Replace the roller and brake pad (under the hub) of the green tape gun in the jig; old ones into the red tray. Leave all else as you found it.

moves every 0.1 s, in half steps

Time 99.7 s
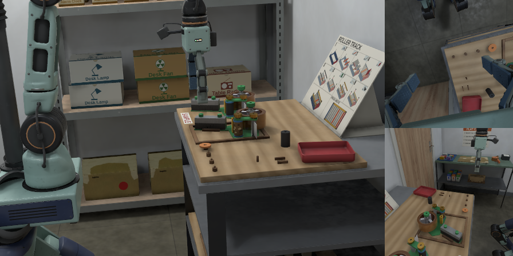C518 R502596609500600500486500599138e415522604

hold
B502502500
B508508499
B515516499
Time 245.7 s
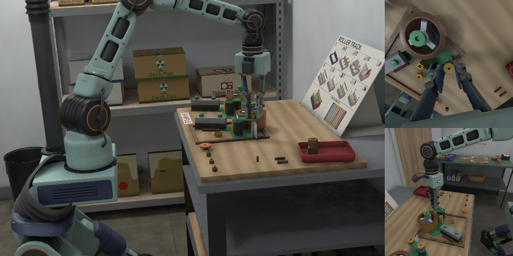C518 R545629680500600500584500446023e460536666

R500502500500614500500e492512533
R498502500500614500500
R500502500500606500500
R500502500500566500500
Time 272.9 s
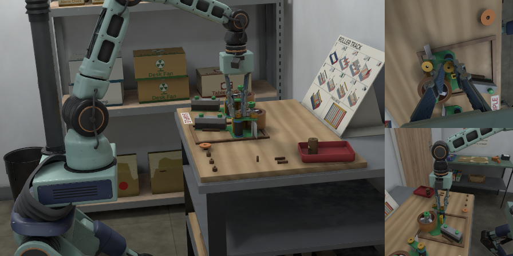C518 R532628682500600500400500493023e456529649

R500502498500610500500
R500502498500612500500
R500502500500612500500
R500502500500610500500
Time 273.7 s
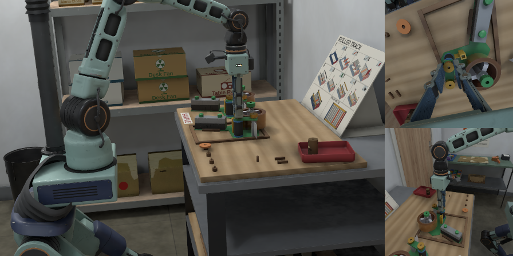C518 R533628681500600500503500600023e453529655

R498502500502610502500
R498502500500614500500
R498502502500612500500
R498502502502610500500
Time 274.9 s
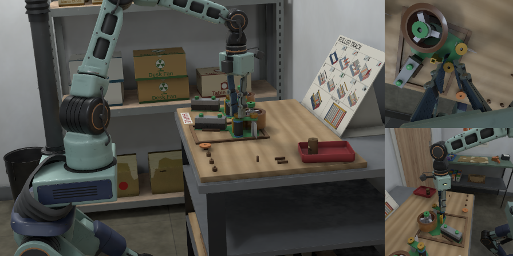C518 R532628681500600500557500418023e449532667

R500504502500584500500
R500504502500538500500e495510521
hold
hold
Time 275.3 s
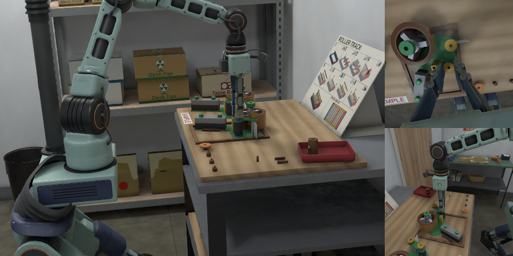C518 R532628681500600500522500403023e448534672

R500504502500500500510
R500504502500500500509
hold
hold
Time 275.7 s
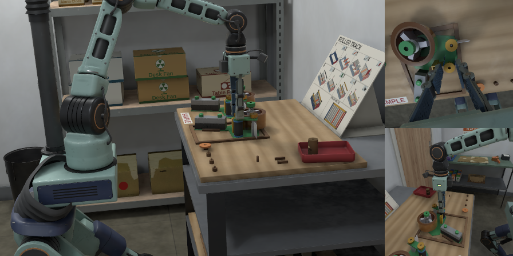C518 R532628682500600500522500402032e448534673

R500498500502498500500
R500498500500470500500
R500500498500426500500
R502500500500398500500
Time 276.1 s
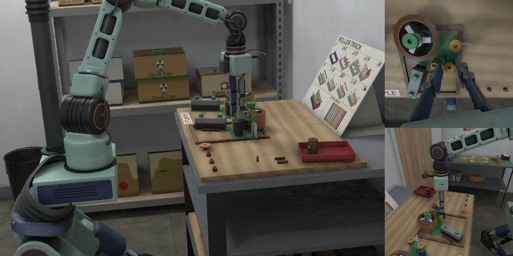C518 R532628682500600500547500412032e449533670

R502500500500390500500
R500498500500390498500
R500500498500388498500
R500500498500390500500
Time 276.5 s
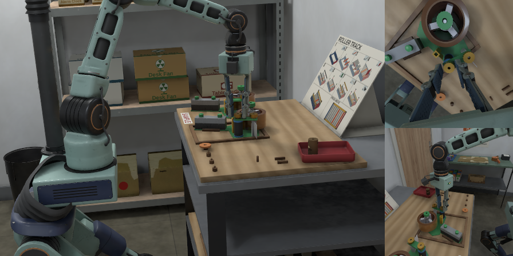C518 R532628681500600500597499475032e450531664

R500500500500390500500
R500498502500388500500
R500500500500386500500
R500500500500388500500
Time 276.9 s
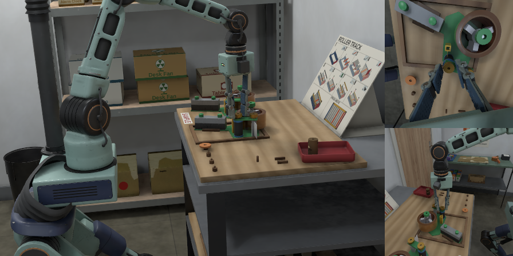C518 R532628682500600500583500555032e452530659

R500500500500390500500
R500500500500390500500e503498490
R500500500500388500500
R500500500500390500500
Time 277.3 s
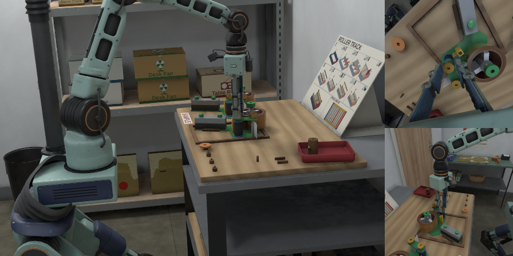C518 R532628682500600500515500599032e453529656

R502500498500390498500
R500500500500390498500
R498498500500388500500
R500500500498390500500
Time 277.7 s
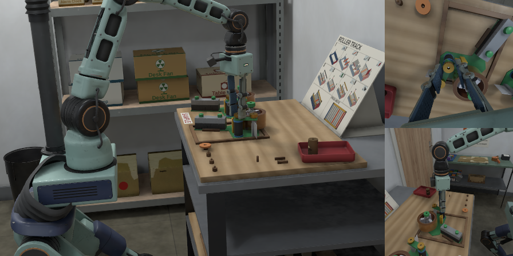C518 R532628682500600500437500578032e454529652

R502500500498388500500
R500500500500390500500
R500500498500390500500
R500500500500388500500
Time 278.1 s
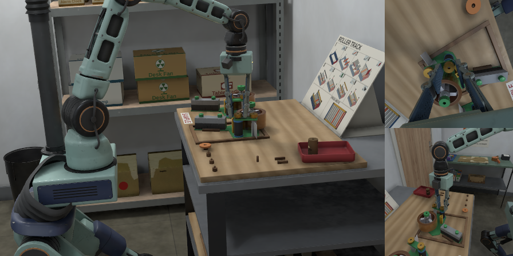C518 R532628681500600500401500515032e456529649

R500500500500390500500
R500500500500390500500e501498494
R500500500500388498500
R500500500500388498500
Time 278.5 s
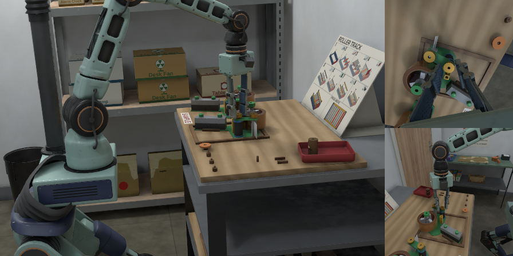C518 R532628682500600500429500429032e456528648

R500500498500390500500
R500500500500388500500
R500500500500388500500
R500500500500416500500
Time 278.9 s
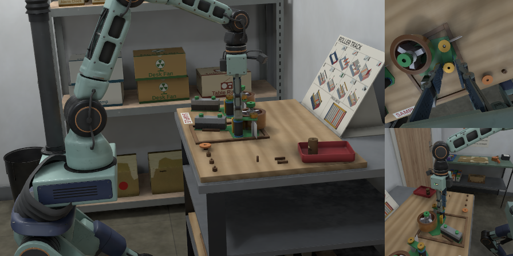C518 R532628681500600500505500400032e458529645

R500500500500464500500
hold
R500500500500500500483
hold
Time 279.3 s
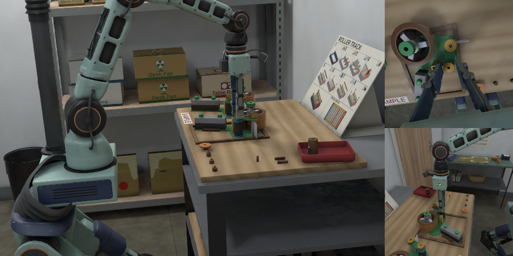C518 R532628681500600500521500402030e458529644

hold
hold
hold
hold
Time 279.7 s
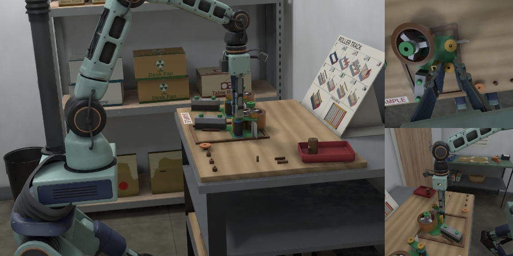C518 R532628681500600500521500402023e458529644

hold
R500500500500530500500
R500500500500574500500
R500500500500602500500
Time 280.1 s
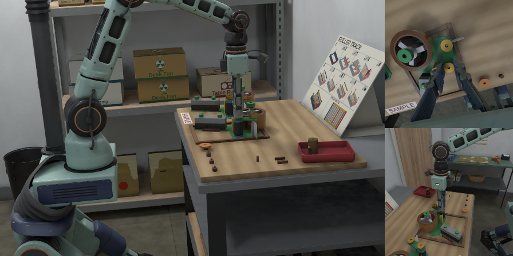C518 R532628681500600500496500400023e458529645

R500500500500610500500
R500500500500610500500
R500500500500612500500
R500502500500612500500e492502519
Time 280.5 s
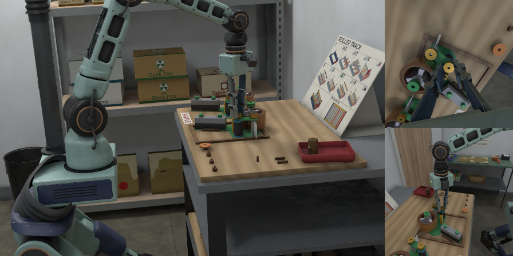C518 R532628681500600500424500435023e457528647

R500502500500614500500
R500502500500610500500
R500502500502612500500
R500502500502612500500
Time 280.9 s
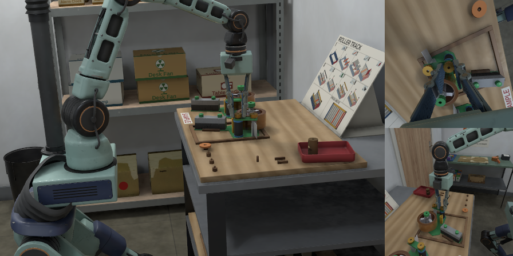C518 R532628681500600500401500515023e455529650

R500502500502610502500
R500502500500610502500
R500502500500612502500
R500502500500610500500
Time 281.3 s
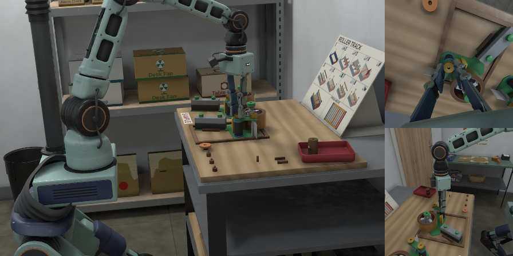C518 R532628681500600500444500583023e454529653

R500502500500610500500
R500502500502612500500e493502521
R500502500502614500500
R500502500500610500500
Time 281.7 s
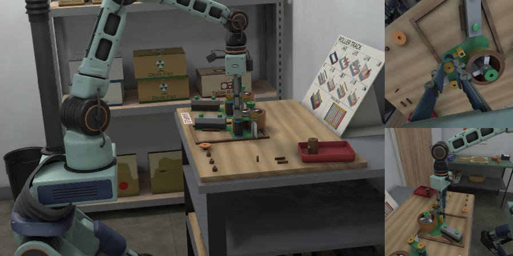C518 R532628681500600500525500597023e453529657

R500502500500610502500
R500504500502612500500
R500504502502612500500
R500504500500614500500
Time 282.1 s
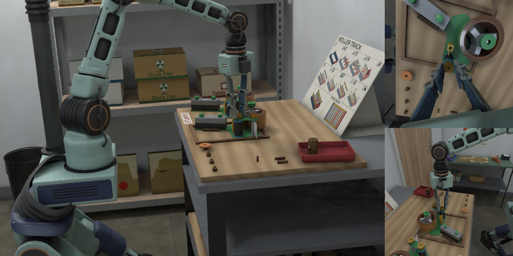C518 R532628682500600500587500549024e452530660

R500502500500616502500
R500502500500612500500
R500502500500614500500e492508529
R500502500500612500500
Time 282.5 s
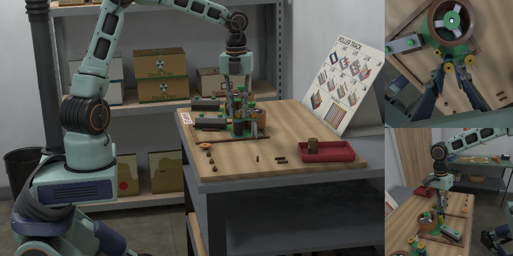C518 R532628681500600500594500467024e450531665

R500502500500614500500
R500502500500614500500
R500502500500612500500e492516535
R500502500500586500500
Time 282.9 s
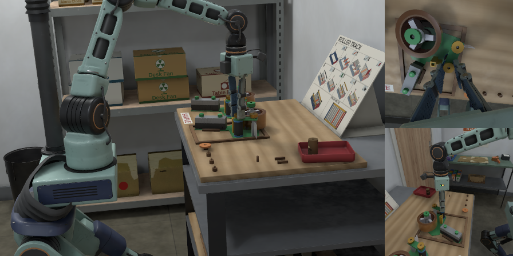C518 R532629681500600500539500408024e449534671

R500502500500538500500
R500500500500510500500
hold
R500500500500502500510
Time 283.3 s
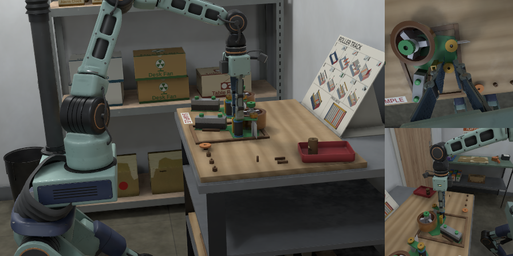C518 R532629681500600500524500403023e448534673

R500500500500502500509
hold
hold
hold
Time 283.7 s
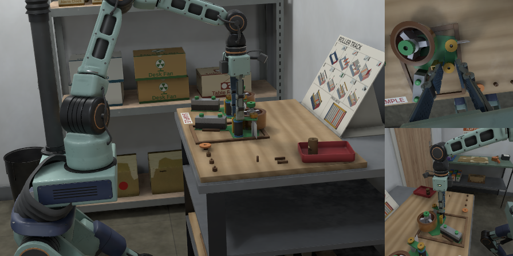C518 R532629682500600500523500403032e448534673

R500490500e496504513
R500474500e492506517
R508460517500498500500e500510518
R525448539500496500504
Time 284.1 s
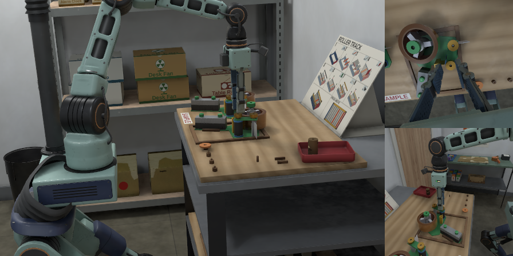C518 R533623683500600500523500403032e447536675

R541456565500492500500
R553478582500488500500
R548502575500490500500
R530518549500494502500
